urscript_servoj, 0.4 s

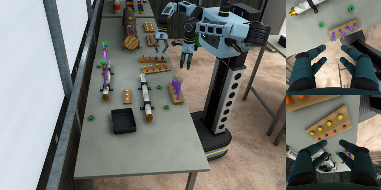R joints 122 88 -128 141 -91 65 82, 354 -220 149, 18 31 -93, -86 51 0, 27, tips 19 -22 131, 19 21 131, -19 21 131, -19 -21 131. L joints 141 52 -125 120 -61 83 -69, 388 194 271, 0 1 -100, -59 -81 -1, 36, tips 19 26 131, 19 -26 131, -19 -26 131, -19 25 131. Torso joints 692. Base. Camera 1002 1162 904, -28 -74 -61, -94 34 2
servoj([2.1375, 1.5440, -2.2401, 2.4552, -1.5885, 1.1339, 1.4303]) # right
rq_move(193) # right
set_thumb([0.019, -0.022, 0.131]) # right
set_index([0.019, 0.021, 0.131]) # right
set_middle([-0.019, 0.021, 0.131]) # right
set_ring([-0.019, -0.021, 0.131]) # right
servoj([2.4555, 0.8995, -2.1748, 2.1005, -1.0647, 1.4504, -1.1958]) # left
rq_move(174) # left
set_thumb([0.019, 0.026, 0.131]) # left
set_index([0.019, -0.026, 0.131]) # left
set_middle([-0.019, -0.026, 0.131]) # left
set_ring([-0.019, 0.025, 0.131]) # left
set_torso([0.692])
set_base([0.000, 0.000, 0.0000])

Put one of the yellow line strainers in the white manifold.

servoj([1.7732, 1.6456, -2.2108, 2.4332, -1.7067, 0.9114, 1.0513]) # right
rq_move(190) # right
set_thumb([0.019, -0.023, 0.131]) # right
set_index([0.019, 0.022, 0.131]) # right
set_middle([-0.019, 0.022, 0.131]) # right
set_ring([-0.019, -0.022, 0.131]) # right
servoj([2.3116, 0.9550, -2.1822, 2.1737, -1.2188, 1.3719, -1.2715]) # left
rq_move(171) # left
set_index([0.019, -0.027, 0.131]) # left
set_middle([-0.019, -0.027, 0.131]) # left
set_ring([-0.019, 0.026, 0.131]) # left
set_torso([0.693])
set_base([0.000, 0.000, -0.0001])
